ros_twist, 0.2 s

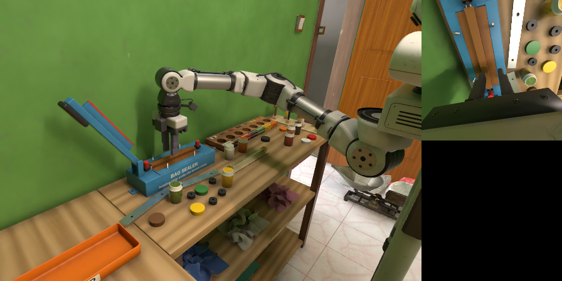R 748 275 111, 2 0 -100, -100 -5 -2, 27. Base. Camera 149 743 495, 61 -67 -42, -73 -68 4

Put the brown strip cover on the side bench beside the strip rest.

twist: {linear: {x: 0.066, y: -0.133, z: -0.092}, angular: {x: 0.00, y: 0.04, z: -0.11}}
gripper: {position: 0.027}
cmd_vel: {linear: {x: 0.000, y: 0.000}, angular: {z: 0.00}}
